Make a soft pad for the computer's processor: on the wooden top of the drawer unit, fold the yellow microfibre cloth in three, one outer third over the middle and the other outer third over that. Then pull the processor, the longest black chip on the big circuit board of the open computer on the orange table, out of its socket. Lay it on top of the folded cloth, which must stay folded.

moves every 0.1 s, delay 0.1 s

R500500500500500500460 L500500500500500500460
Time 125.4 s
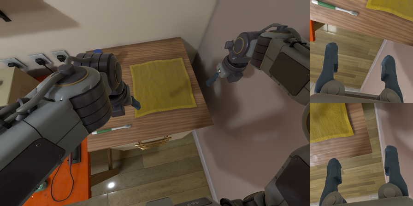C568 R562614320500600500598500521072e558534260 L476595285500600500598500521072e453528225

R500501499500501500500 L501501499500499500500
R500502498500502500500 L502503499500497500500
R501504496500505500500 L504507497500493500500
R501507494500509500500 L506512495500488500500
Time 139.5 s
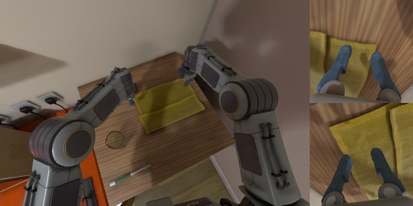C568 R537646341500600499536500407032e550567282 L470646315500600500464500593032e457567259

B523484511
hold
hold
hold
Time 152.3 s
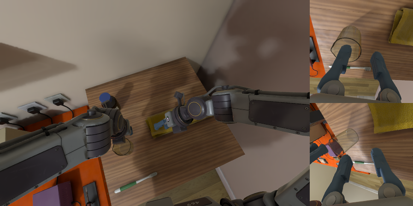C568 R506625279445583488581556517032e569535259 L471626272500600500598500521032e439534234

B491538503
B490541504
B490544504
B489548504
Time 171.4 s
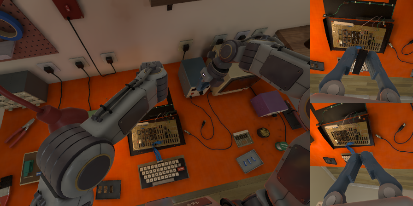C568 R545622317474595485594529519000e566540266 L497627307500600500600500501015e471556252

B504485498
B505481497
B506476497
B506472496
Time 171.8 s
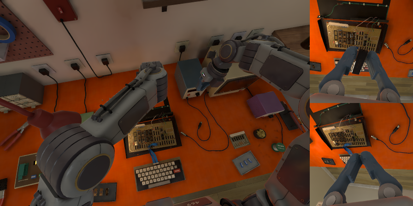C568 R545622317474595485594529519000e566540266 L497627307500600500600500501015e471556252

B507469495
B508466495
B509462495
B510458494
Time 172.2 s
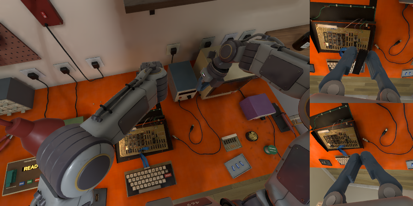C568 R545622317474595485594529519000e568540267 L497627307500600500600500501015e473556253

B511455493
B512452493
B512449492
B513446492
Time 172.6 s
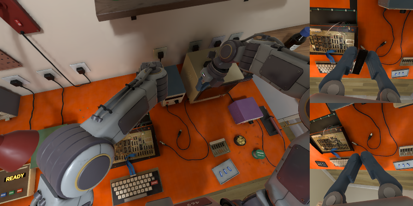C568 R545622317474595485594528519000e566540266 L497627307500600500600500501015e471556252

B513443492
B514440491
B515438491
B515436491
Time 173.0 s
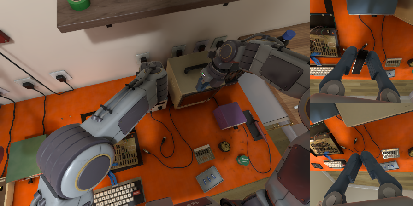C568 R545622317474595485594529519000e566540266 L497627307500600500600500501015e471556252

B515434490
B516432490
B517430490
B517429490
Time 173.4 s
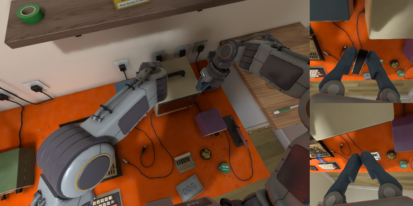C568 R545622317474595485594528519000e569540268 L497627307500600500600500501015e474556254

B517428489
B517427489
B517425489
B517425489
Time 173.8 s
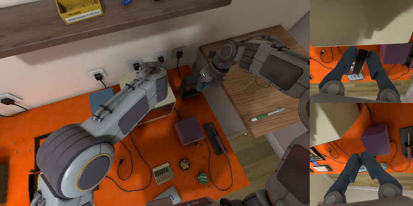C568 R545622317474595485594528519000e566540266 L497627307500600500600500501015e471556252

B518425489
B518425489
B518424489
B517425489
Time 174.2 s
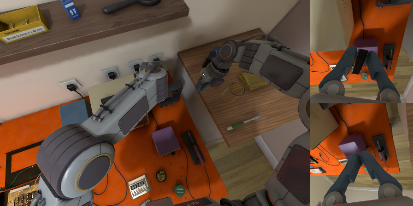C568 R545622317474595485594529519000e566540266 L497627307500600500600500501015e471556252

B517425489
B517426489
B517427489
B517429489
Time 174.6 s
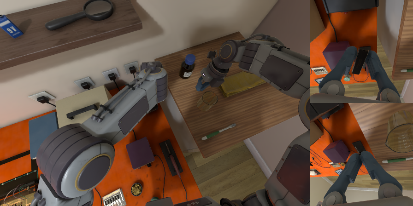C568 R545622317474595485594529519000e566540266 L497627307500600500600500501015e471556252

B517430490
B516431490
B516432490
B515435490
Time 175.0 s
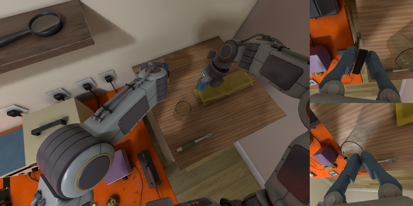C568 R545621317474595485594529519000e566540266 L497627307500600500600500501015e471556252

B515437491
B514439491
B514442492
B513445492
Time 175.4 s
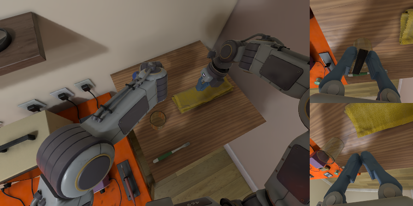C568 R545621317474595485594528519000e568540267 L497627307500600500600500501015e473556253

B513447492
B512450492
B511453493
B510457494
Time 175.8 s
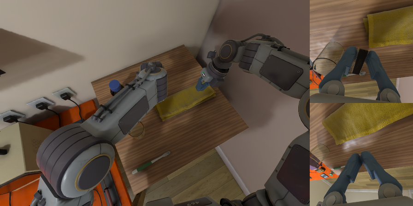C568 R545621317474595485594528519000e568540267 L498627307500600500600500501015e473556253

B509460494
B509463495
B508467495
B507471496
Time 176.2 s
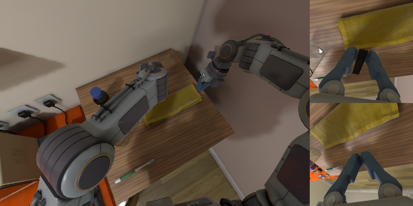C568 R545621317474595485594528519000e567540267 L498627307500600500600500501015e472556253

B506475496
B505478497
B504482497
B504486498
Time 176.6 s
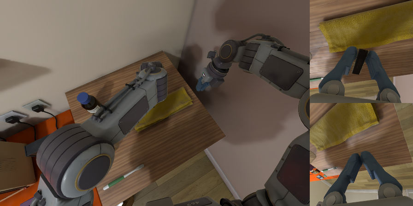C568 R545621317474595485594528519000e566540267 L497627307500600500600500501015e471556252

B503490499
B501494499
hold
hold
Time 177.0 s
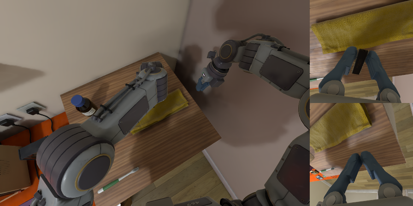C568 R545621317474595485594528519000e566540266 L497627307500600500600500501015e470556252

hold
hold
hold
L499508499
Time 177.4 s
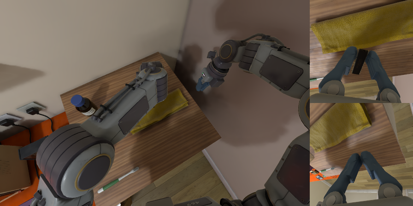C568 R545621317474595485594528519000e566540266 L497627307500600500600500501015e470556252

L497517499
L494534498
L491547498
L489556497
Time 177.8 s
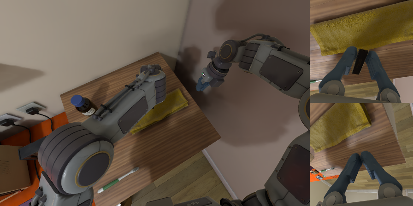C568 R545621317474595485594528519000e566540266 L497631307500600500600500501015e470558253

L489558497
L490552497
L493543497
L496532498
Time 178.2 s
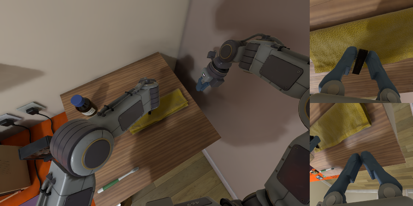C568 R545621317474595485594528519000e566540266 L493651306500600500600500501015e467568258

L498523499
L500515500
L500510501
hold
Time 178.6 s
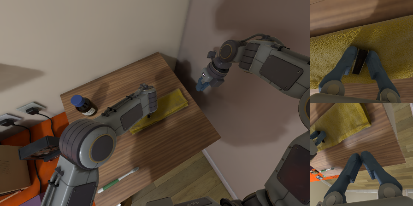C568 R545621317474595485594528519000e566540266 L492659305500600500600500501015e467571259

hold
hold
hold
R500500500500500500540 L500500500500500500517
hold
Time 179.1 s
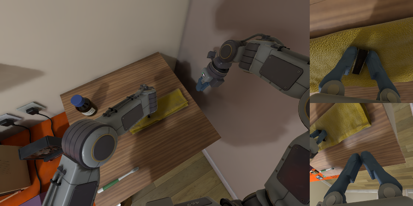C568 R545621317474595485594528519000e566540266 L492660305500600500600500501015e467572259

hold
hold
hold
hold
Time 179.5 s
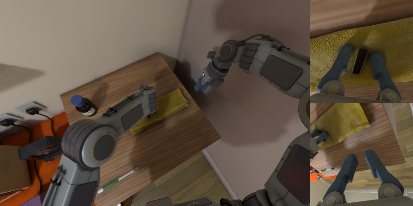C568 R545621317474595485594528519017e566540266 L492660306500600500600500501032e467572259

hold
hold
hold
hold
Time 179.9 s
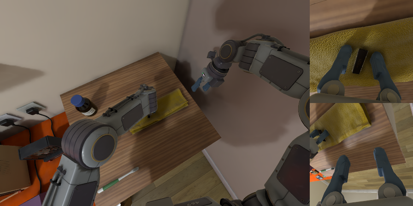C568 R545621317474595485594528519040e566540266 L492660306500600500600500501032e467572259

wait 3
L500499499
L500495499
L500488500
L500477500
L500465500
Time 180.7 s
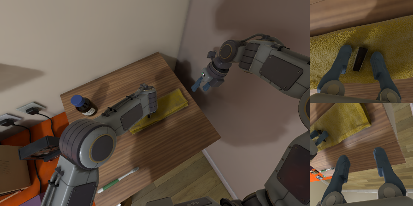C568 R545621317474595485594528519040e566540266 L492656305500600500600500501032e466570259

L499453500
L500444500
L500446500
L500455500
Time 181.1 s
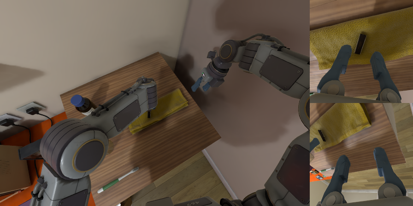C568 R545621317474595485594529519040e566540266 L492642305500600500600500501032e465562256

L500470500
L500484500
hold
L500498500
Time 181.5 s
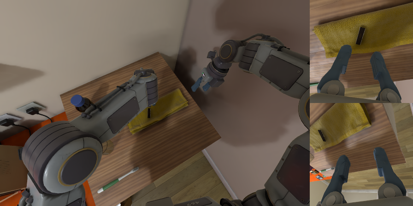C568 R545621317474595485594528519040e566540266 L492633305500600500600500501032e465556253

hold
hold
hold
hold
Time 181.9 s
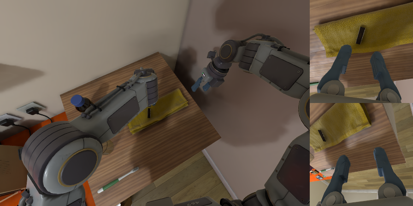C568 R545621317474595485594528519040e566540266 L492632305500600500600500501032e465556253

hold
hold
hold
hold
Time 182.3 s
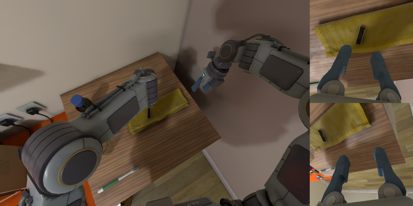C568 R545621317474595485594528519040e566540266 L492632305500600500600500501032e465556253

done
